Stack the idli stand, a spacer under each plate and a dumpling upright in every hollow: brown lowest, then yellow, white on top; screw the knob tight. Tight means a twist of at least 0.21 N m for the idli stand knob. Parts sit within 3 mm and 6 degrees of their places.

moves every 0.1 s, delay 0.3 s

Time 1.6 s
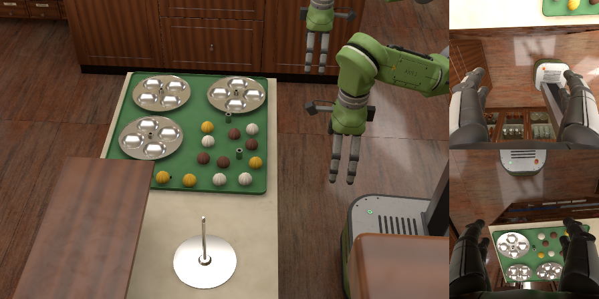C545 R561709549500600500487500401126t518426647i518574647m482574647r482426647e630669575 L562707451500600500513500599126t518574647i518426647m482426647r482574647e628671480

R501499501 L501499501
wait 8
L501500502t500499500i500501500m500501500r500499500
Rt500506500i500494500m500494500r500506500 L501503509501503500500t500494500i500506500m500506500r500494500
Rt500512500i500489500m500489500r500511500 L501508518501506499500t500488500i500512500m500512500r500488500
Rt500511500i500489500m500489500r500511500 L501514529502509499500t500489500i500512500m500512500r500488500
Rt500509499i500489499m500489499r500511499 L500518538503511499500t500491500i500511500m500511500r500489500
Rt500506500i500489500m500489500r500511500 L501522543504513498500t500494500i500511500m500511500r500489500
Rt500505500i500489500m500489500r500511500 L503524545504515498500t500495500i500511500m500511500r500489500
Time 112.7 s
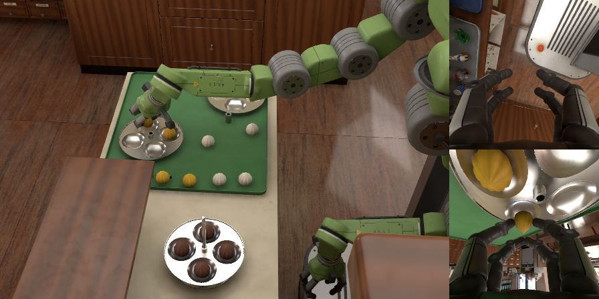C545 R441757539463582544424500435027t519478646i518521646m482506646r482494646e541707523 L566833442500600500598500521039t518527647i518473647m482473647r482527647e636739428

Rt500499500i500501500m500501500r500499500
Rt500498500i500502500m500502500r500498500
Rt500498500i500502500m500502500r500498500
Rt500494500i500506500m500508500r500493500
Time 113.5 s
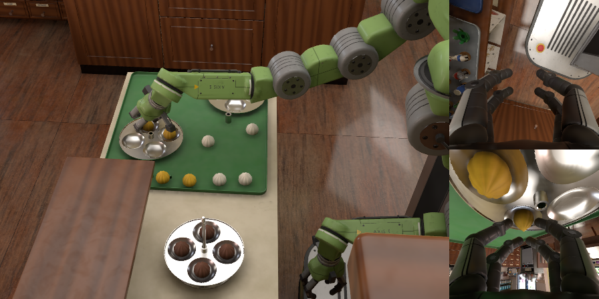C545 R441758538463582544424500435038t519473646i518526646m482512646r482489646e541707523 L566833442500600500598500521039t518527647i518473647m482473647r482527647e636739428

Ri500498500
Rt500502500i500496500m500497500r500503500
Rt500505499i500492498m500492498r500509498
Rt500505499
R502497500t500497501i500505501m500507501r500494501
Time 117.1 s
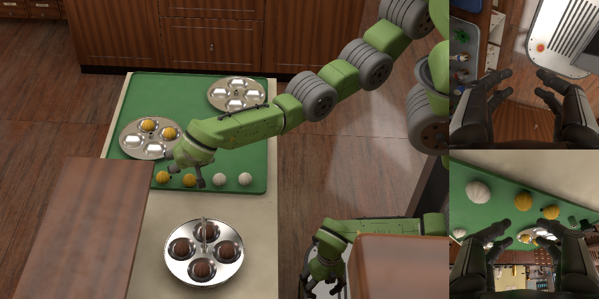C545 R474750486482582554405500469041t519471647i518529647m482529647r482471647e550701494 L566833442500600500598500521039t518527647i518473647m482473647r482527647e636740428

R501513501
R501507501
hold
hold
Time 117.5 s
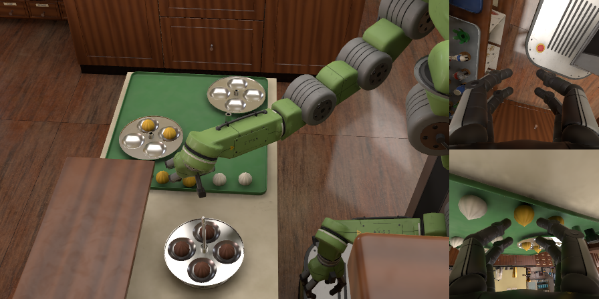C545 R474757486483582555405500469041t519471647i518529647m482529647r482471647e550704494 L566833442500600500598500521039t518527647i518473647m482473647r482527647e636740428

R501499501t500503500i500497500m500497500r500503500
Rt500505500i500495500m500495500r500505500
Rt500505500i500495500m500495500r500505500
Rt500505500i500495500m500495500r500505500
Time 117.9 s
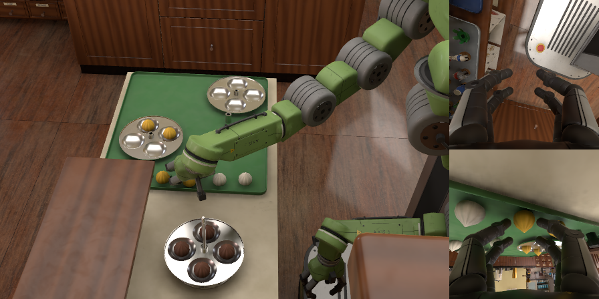C545 R474759486482582555405500469041t519471647i518529647m482529647r482471647e550705494 L566833442500600500598500521039t518527647i518473647m482473647r482527647e636740428

Rt500505500i500495500m500495500r500505500
Rt500501500i500500499m500495500r500505500
Rm500495500r500505500
Ri500500499m500495500r500505500
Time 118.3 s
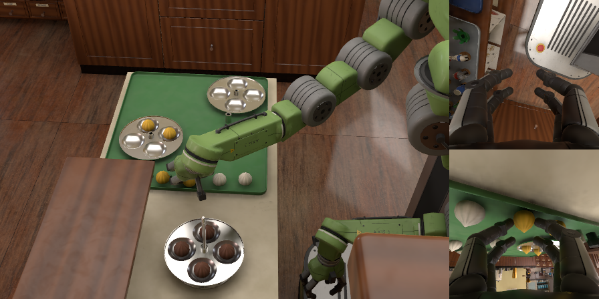C545 R474759486482582554405500469032t519477647i518524647m482523647r482477647e550705494 L566833442500600500598500521039t518527647i518473647m482473647r482527647e636740428

Rm500495500r500505500
Ri500501501m500495500r500505500
Rm500495500r500505500
Rm500495500r500505500
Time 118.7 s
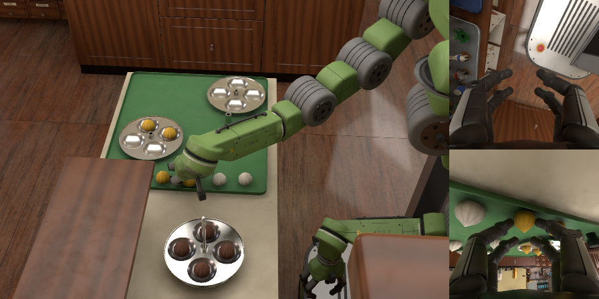C545 R474759486482582554405500469033t519477647i518525646m482516647r482484647e550705494 L566833442500600500598500521039t518527647i518473647m482473647r482527647e636740428

Rm500495500r500505500
Rm500495500r500505500
Rm500495500r500505500
Rm500495500r500505500
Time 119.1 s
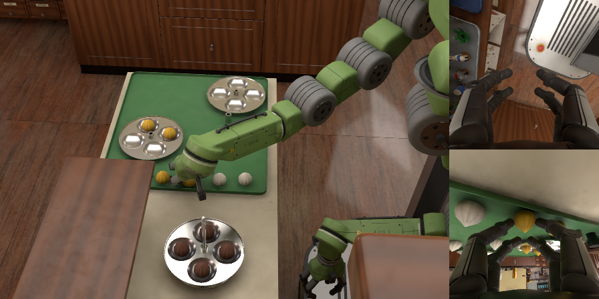C545 R474759486482582554405500469034t519477647i518526647m482512647r482488647e550705494 L566833442500600500598500521039t518527647i518473647m482473647r482527647e636740428

Rt500505499i500493499m500495498r500505498
Rt500508498i500489497m500492496r500508496
Rt500508498i500489497
Rm500492496r500508496
Rt500507498
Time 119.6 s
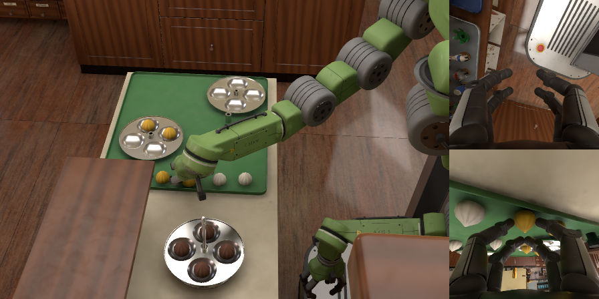C545 R474759486482582554405500469031t519478647i518525647m482506647r482494647e550705494 L566833442500600500598500521039t518527647i518473647m482473647r482527647e636740428

hold
hold
R501491501
R501482501
R501476501
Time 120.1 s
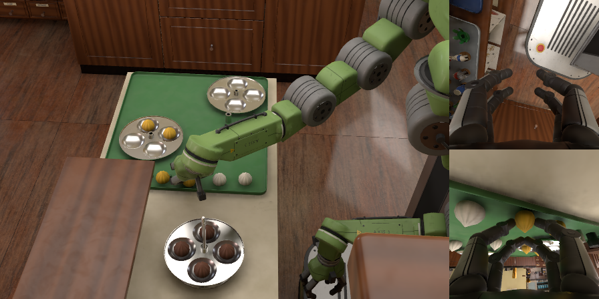C545 R474759486482582554405500469028t519480647i518524647m482506646r482494646e550705494 L566833442500600500598500521039t518527647i518473647m482473647r482527647e636740428

R500474502
R495476508500498500500
R489481515500495500500
R481491523500491500500
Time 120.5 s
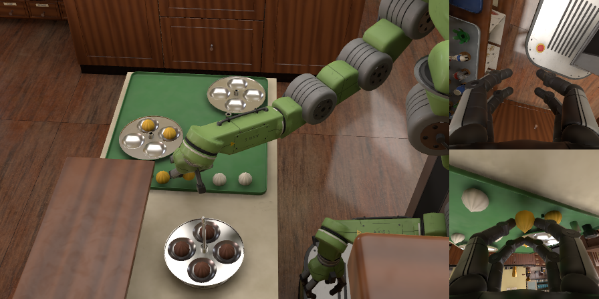C545 R474750486482582554405500469027t519480647i518523646m482506646r482494646e550702494 L566833442500600500598500521039t518527647i518473647m482473647r482527647e636740428

R474499531501487500500
R471502535501486500500
R470502536500486500500
R471502534500487501500
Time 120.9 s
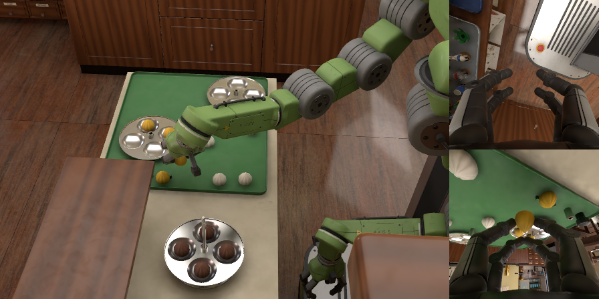C545 R467745493477582552409500459027t519480647i518523646m482506646r482494646e549702497 L566833442500600500598500521039t518527647i518473647m482473647r482527647e636740428

R474502530500488501500
R482501521499491501500
R490500512499494501500
R495500507
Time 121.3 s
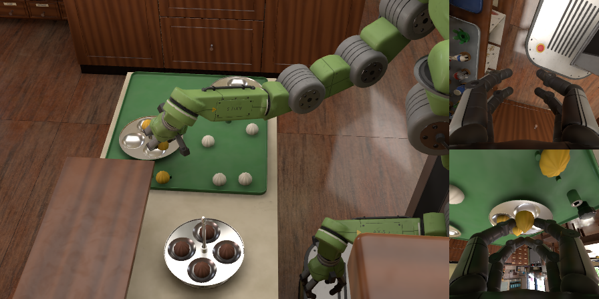C545 R454747508467582547419501442027t519480647i518523646m482506646r482494646e546706506 L566833442500600500598500521039t518527647i518473647m482473647r482527647e636740428

R498500504500498500500
R499499503
hold
R500499502
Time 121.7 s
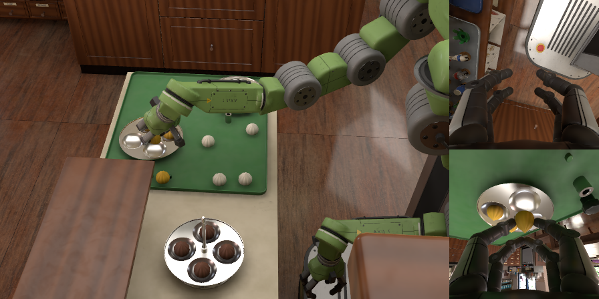C545 R449747514463582544424500435027t519480647i518523646m482506646r482494646e545706511 L566833442500600500598500521039t518527647i518473647m482473647r482527647e636740428

hold
hold
hold
R501508500
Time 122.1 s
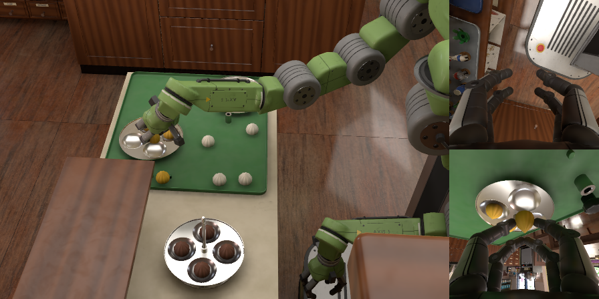C545 R448747514463582544424500435027t519480647i518523646m482506646r482494646e544706511 L566833442500600500598500521039t518527647i518473647m482473647r482527647e636740428

R501517501
R501520501500499501500
R501518501
R501514500
R501508500500500500500t500504499i500494499m500495498r500506498
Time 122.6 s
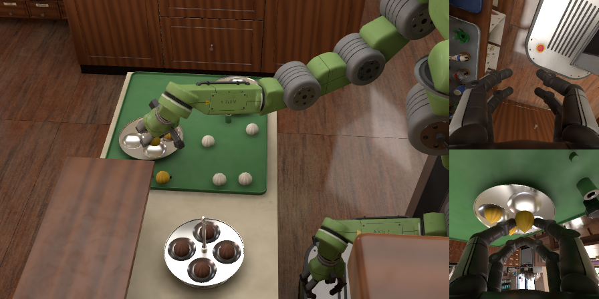C545 R448752514463582544424500435027t519480647i518523646m482506646r482494646e545708511 L566833442500600500598500521039t518527647i518473647m482473647r482527647e636740428

R501504500t500501499i500498499m500498499r500502499
Rt500499500i500501500m500501500r500499500
Rt500499500i500501500m500501500r500499500
Rt500498500i500502500m500502500r500498500
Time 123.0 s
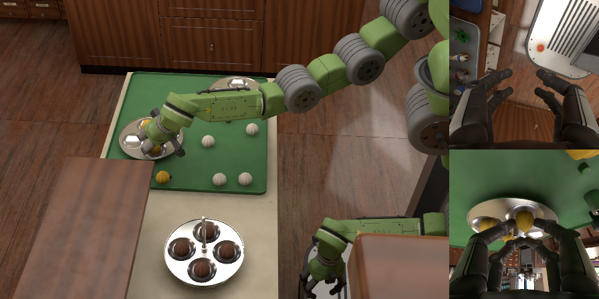C545 R448758514463582544424500435027t519480647i518523646m482506646r482494646e545709511 L566833442500600500598500521039t518527647i518473647m482473647r482527647e636740428

Rt500498500i500502500m500502500r500498500
Rt500494500i500506500m500507500r500493500
Rt500494500i500507500m500515500r500485500
Rt500497500i500504500m500516500r500484500
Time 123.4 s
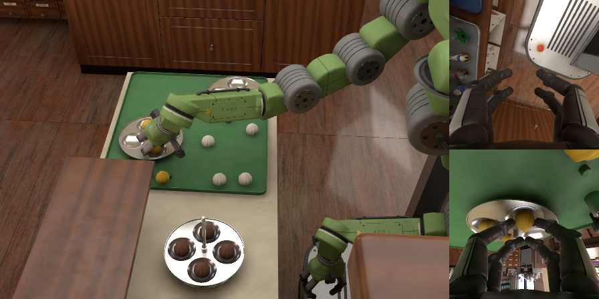C545 R448758514462582544424500435032t519477647i518525647m482508646r482492646e545709511 L566833442500600500598500521039t518527647i518473647m482473647r482527647e636740428

Rt500498500
hold
hold
Rt500500501i500499500
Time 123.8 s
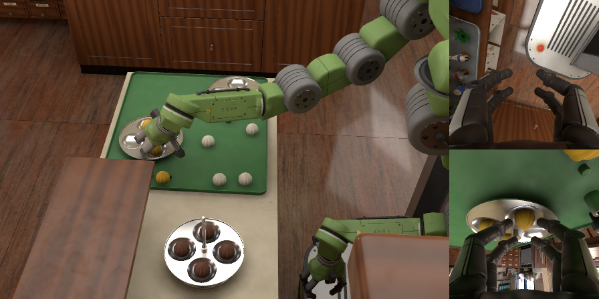C545 R448758514462582544424500435039t518474646i518529646m482523646r482477646e545709511 L566833442500600500598500521039t518527647i518473647m482473647r482527647e636740428

Rt500501500i500498500m500498500r500502500
Rt500504499i500493499m500492498r500508498
Rt500505499i500491499m500491498r500509498
R501499501t500499500i500498500m500502500r500498500
Rt500497501i500501501
R501499502i500502501
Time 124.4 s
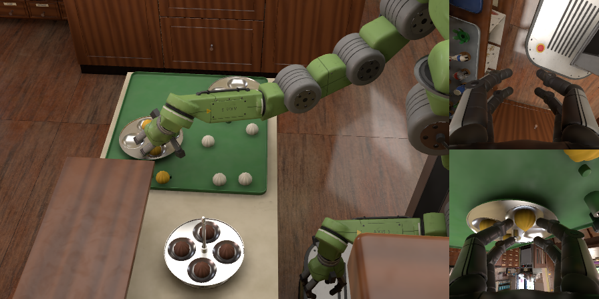C545 R448758514463582544424500435033t518477646i518526646m482521646r482479646e545709511 L566833442500600500598500521039t518527647i518473647m482473647r482527647e636740428

Rm500503501r500497501
R501499501
Rt500498501
hold
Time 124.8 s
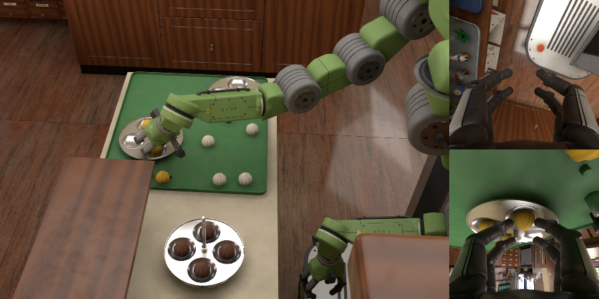C545 R448758514462582544424500435034t518476646i518525647m482524646r482476646e545710511 L566833442500600500598500521039t518527647i518473647m482473647r482527647e636740428

R501494501t500494501i500503500m500503500r500497500
R501484501t500494500
R501476499t500497500
R503472495
R504477489500496500500t500501500
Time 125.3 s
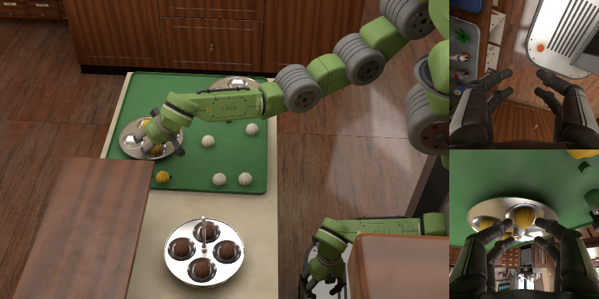C545 R448755514462582544424500435041t518471647i518527647m482527647r482473647e545709511 L566833442500600500598500521039t518527647i518473647m482473647r482527647e636740428

R506487482500489500500e509502497 Le500501500
R508496476500483500500
R509501471500481500500
R510503468500481500500t500501500
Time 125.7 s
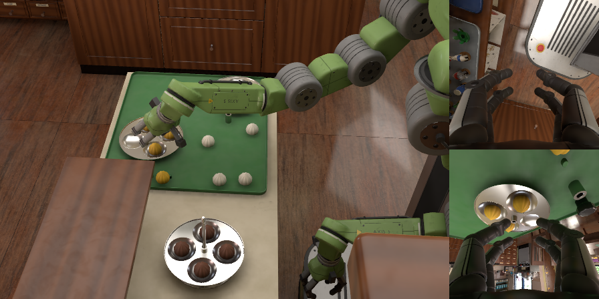C545 R449746509459582540430500429042t518471647i518528647m482528647r482472647e547708510 L566833442500600500598500521039t518527647i518473647m482473647r482527647e636740428

R510504467500482500500
R508504472500484500500
R506502481500488500500
R504501488500492500500
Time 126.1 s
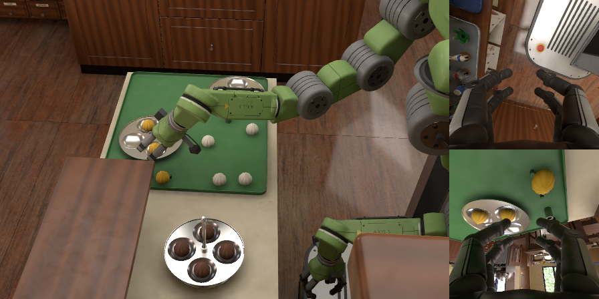C545 R453747495449582527453500412041t518471647i518528647m482528647r482472647e553714508 L566833442500600500598500521039t518527647i518473647m482473647r482527647e636740428

R503501492499495500500
R502500496499497500500
R502499498
hold
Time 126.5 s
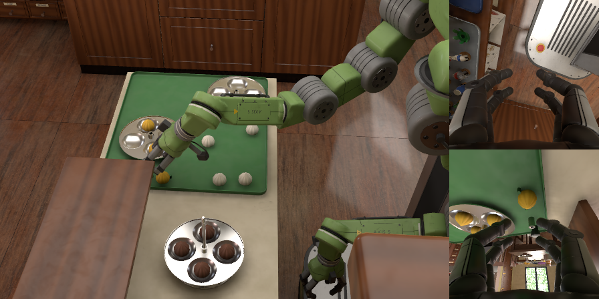C545 R454748488446582520465500406041t518472647i518528647m482528647r482472647e556715507 L566833442500600500598500521039t518527647i518473647m482473647r482527647e636740428

hold
hold
R501506500
R501514500
R502516500500499500500
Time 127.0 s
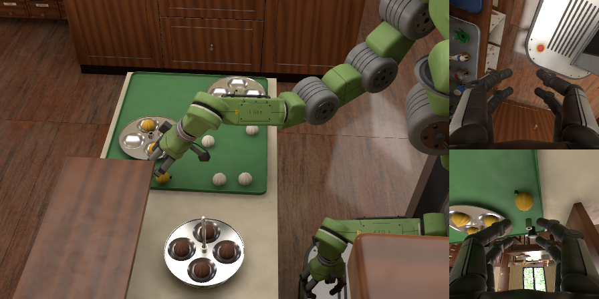C545 R455748487446582519467500406041t518472647i518528647m482528647r482472647e556716507 L566833442500600500598500521039t518527647i518473647m482473647r482527647e636740428

R502515501
R501514501500500501500
R501512501
R501507500
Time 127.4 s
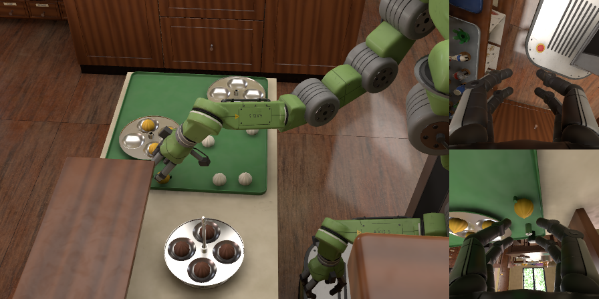C545 R455754487446582519467500406041t518472647i518528647m482528647r482472647e557718508 L566833442500600500598500521039t518527647i518473647m482473647r482527647e636740428

hold
hold
Rt500504500i500496500m500497500r500503500
Rt500506500i500494500m500495500r500505500
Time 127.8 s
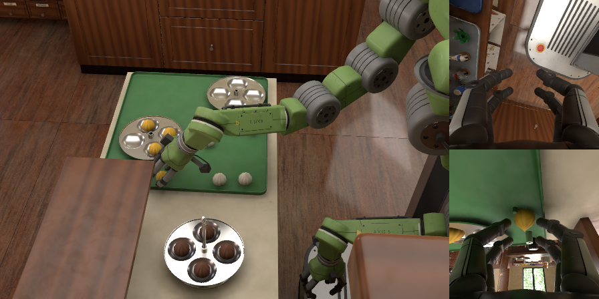C545 R455759487446582519467500406041t518472647i518528647m482528647r482472647e558720508 L566833442500600500598500521039t518527647i518473647m482473647r482527647e636740428

Rt500506500m500495500r500505500
Rt500506500i500494500m500495500r500505500
Rt500503500i500494500m500495500r500505500
Rt500501499i500499499m500495500r500505500
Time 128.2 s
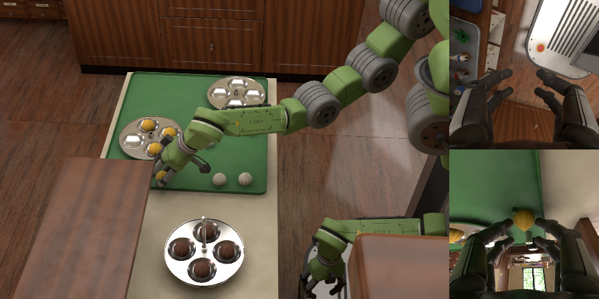C545 R455759487446582519467500406033t518476647i518525647m482525647r482475647e558720508 L566833442500600500598500521039t518527647i518473647m482473647r482527647e636740428

Rm500495500r500505500
Ri500500499m500495500r500505500
Rm500495500r500505500
Rm500495500r500505500
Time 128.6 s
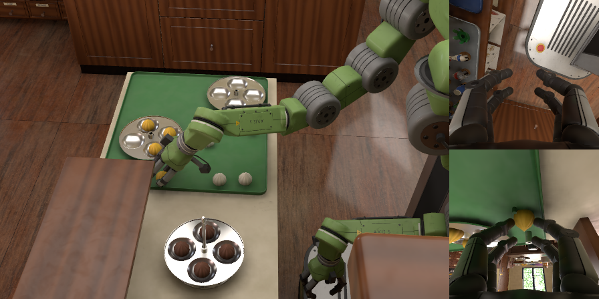C545 R455759487446582519467500406030t518477647i518523647m482520647r482480647e558720508 L566833442500600500598500521039t518527647i518473647m482473647r482527647e636740428

Rm500495500r500505500
Rm500495500r500505500
Rm500495500r500505500
Rm500495500r500506500
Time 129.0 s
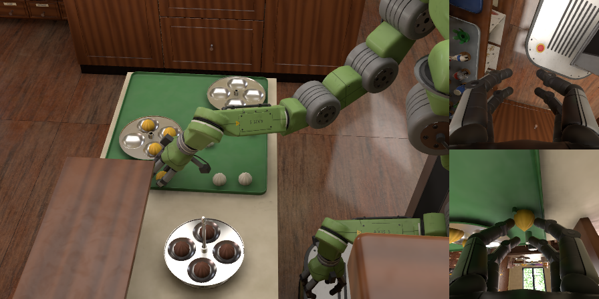C545 R455759487446582519467500406031t518477647i518524647m482513647r482487647e558720508 L566833442500600500598500521039t518527647i518473647m482473647r482527647e636740428

Rm500495500r500506500
Rr500503500
Rt500504499i500494498m500495497r500504497
Rm500496497
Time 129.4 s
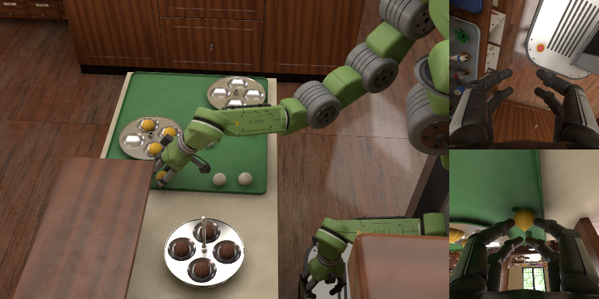C545 R455759487446582519467500406030t518478646i518524647m482509647r482492647e558720508 L566833442500600500598500521039t518527647i518473647m482473647r482527647e636740428

Rt500504499i500494498m500496497r500505497
Ri500495499
Rm500496499r500504499
hold
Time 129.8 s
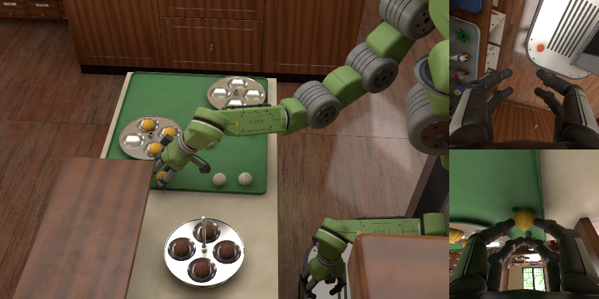C545 R455759487446582519467500406028t518478646i518523646m482507646r482494646e558720508 L566833442500600500598500521039t518527647i518473647m482473647r482527647e636740428

hold
R501490501
R501481501
R501475501
R500473503
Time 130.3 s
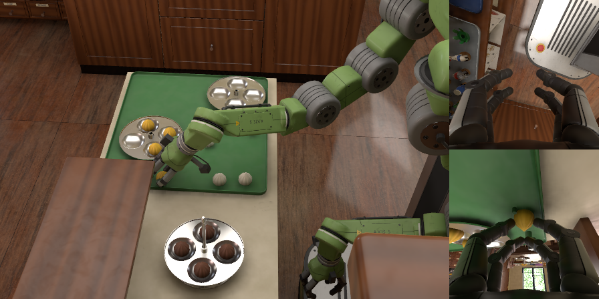C545 R455758487446582519467500406028t518479646i518522646m482507646r482494646e558719508 L566833442500600500598500521039t518527647i518473647m482473647r482527647e636740428

R494476511
R488483520
R481492529t500504499i500495499r500505498
R475499538
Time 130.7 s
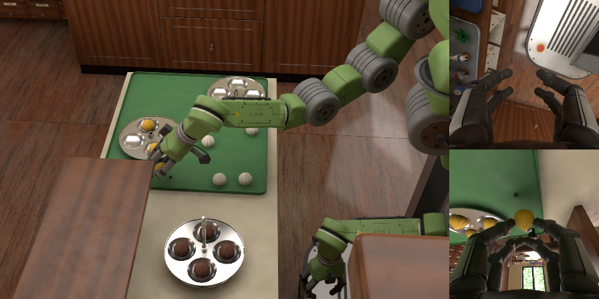C545 R455749487445582519467500406028t518479646i518522646m482506646r482494646e556717507 L566833442500600500598500521039t518527647i518473647m482473647r482527647e636740428

R473502542i500494499m500495498
R473502542t500505498i500493498m500494497r500506497
R474501540i500492498m500493497r500507497
R477501536t500506499i500492498
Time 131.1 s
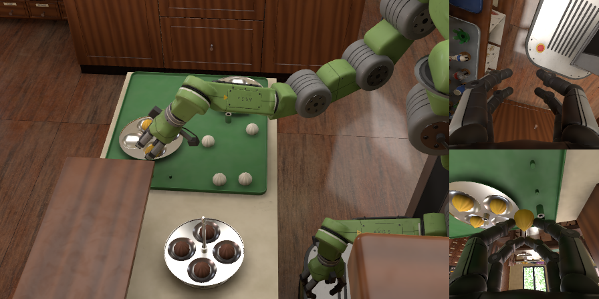C545 R446745499446582519467500406027t518479646i518522646m482507646r482494646e551713512 L566833442500600500598500521039t518527647i518473647m482473647r482527647e636740428

R484501525t500505499m500493497r500507497
R491500515
R496499508t500506498i500492498m500492497r500508497
R498500505
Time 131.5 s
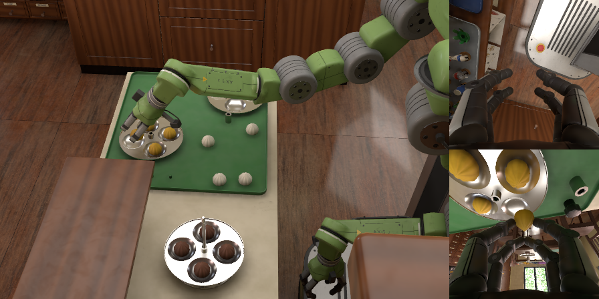C545 R434746517446582519467500406026t518480646i518522646m482506646r482494646e543707520 L566833442500600500598500521039t518527647i518473647m482473647r482527647e636740428

R499500503
R500499502
hold
hold
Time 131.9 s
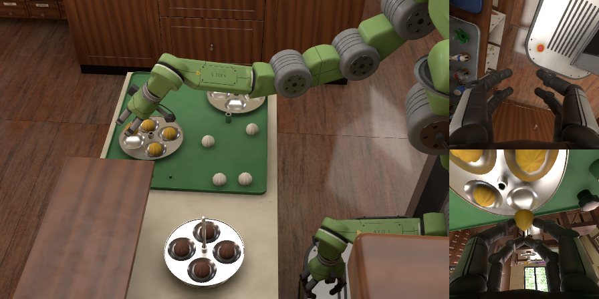C545 R431747522446582519467500406026t518480646i518521646m482506646r482494646e541705522 L566833442500600500598500521039t518527647i518473647m482473647r482527647e636740428

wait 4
R501499500
hold
hold
R501507500
R502516500
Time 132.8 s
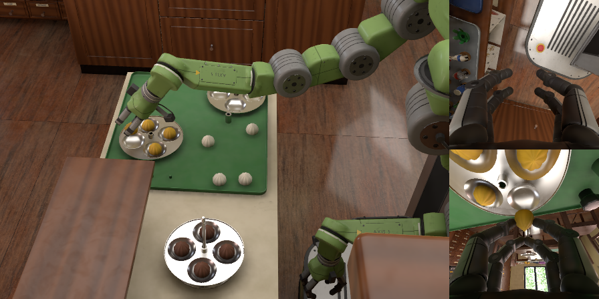C545 R431747522446582519467500406025t518480646i518521646m482506646r482494646e541705522 L566833442500600500598500521039t518527647i518473647m482473647r482527647e636740428

R502520501
R501519501
R501514501
R502510500t500504499i500494499m500494498r500506498
